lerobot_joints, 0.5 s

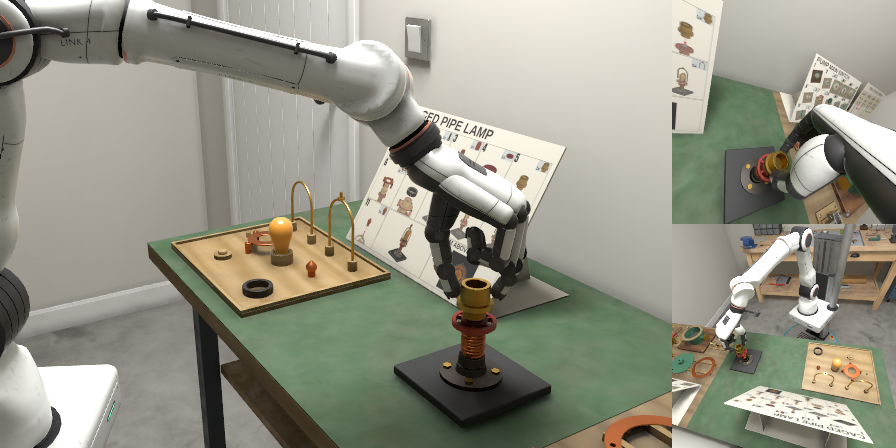R joints 0 9 95 -21 46 4, 700 -1 152, 0 0 -100, 98 -18 0, 21, tips 20 38 177, 21 96 178, 9 63 99, -14 59 89, -30 58 80. Torso joints 364. Camera 477 -853 554, 5 94 -35, 100 -6 -1
{"j1.pos": 0.0, "j2.pos": 9.3, "j3.pos": 95.1, "j4.pos": -21.2, "j5.pos": 45.7, "j6.pos": 3.7, "grip.pos": 15, "thumb_x.pos": 20.3, "thumb_y.pos": 37.8, "thumb_z.pos": 177.3, "index_x.pos": 21.4, "index_y.pos": 95.8, "index_z.pos": 178.0, "middle_x.pos": 9.3, "middle_y.pos": 63.5, "middle_z.pos": 98.5, "ring_x.pos": -14.1, "ring_y.pos": 58.9, "ring_z.pos": 88.5, "little_x.pos": -30.5, "little_y.pos": 57.5, "little_z.pos": 80.0, "t1.pos": 363.7}

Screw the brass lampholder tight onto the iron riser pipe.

{"j1.pos": 0.0, "j2.pos": 9.4, "j3.pos": 94.9, "j4.pos": -21.3, "j5.pos": 45.9, "j6.pos": 3.7, "grip.pos": 5, "thumb_x.pos": -3.0, "thumb_y.pos": 48.7, "thumb_z.pos": 177.0, "index_x.pos": 44.1, "index_y.pos": 86.0, "index_z.pos": 177.7, "middle_x.pos": 9.2, "middle_y.pos": 63.5, "middle_z.pos": 98.0, "ring_x.pos": -14.2, "ring_y.pos": 58.9, "ring_z.pos": 88.2, "little_x.pos": -30.3, "little_y.pos": 57.6, "little_z.pos": 79.5, "t1.pos": 363.8}
